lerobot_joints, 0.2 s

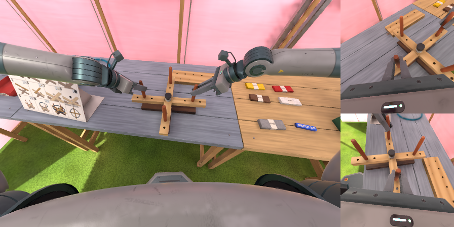R joints 102 59 -108 131 -97 39 9, 526 -136 165, 28 59 -75, 91 -42 0, 16. L joints 110 49 -119 136 -132 46 66, 564 117 165, 51 -43 -74, -65 -76 0, 17. Torso joints 666. Base. Camera 125 -3 579, 56 -2 -83, -4 -100 0
{"right_j1.pos": 101.5, "right_j2.pos": 59.3, "right_j3.pos": -107.9, "right_j4.pos": 131.1, "right_j5.pos": -97.1, "right_j6.pos": 39.4, "right_j7.pos": 9.2, "right_grip.pos": 13, "left_j1.pos": 109.5, "left_j2.pos": 48.6, "left_j3.pos": -119.0, "left_j4.pos": 135.6, "left_j5.pos": -131.6, "left_j6.pos": 45.6, "left_j7.pos": 65.9, "left_grip.pos": 13, "t1.pos": 665.6, "forward.pos": 0.0, "left.pos": 0.0, "turn_left.pos": 0.0}

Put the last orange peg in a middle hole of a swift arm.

{"right_j1.pos": 100.7, "right_j2.pos": 59.2, "right_j3.pos": -108.2, "right_j4.pos": 130.9, "right_j5.pos": -98.2, "right_j6.pos": 39.0, "right_j7.pos": 9.5, "right_grip.pos": 0, "left_j1.pos": 108.4, "left_j2.pos": 48.6, "left_j3.pos": -119.1, "left_j4.pos": 135.3, "left_j5.pos": -132.5, "left_j6.pos": 45.4, "left_j7.pos": 66.1, "left_grip.pos": 0, "t1.pos": 665.2, "forward.pos": 0.0, "left.pos": 0.0, "turn_left.pos": 0.0}
